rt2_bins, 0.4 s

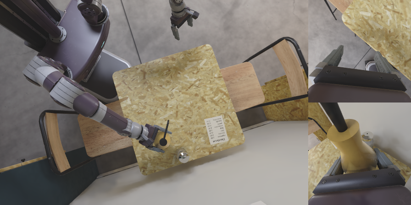R 674 -227 914, 85 9 -53, 10 -99 0, 84. L 500 336 880, 38 -11 -92, -27 -96 1, 94. Camera 591 -178 1855, -5 10 -99, 89 46 0

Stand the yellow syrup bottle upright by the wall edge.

0 146 55 124 129 127 96 56 128 128 128 128 128 128 0
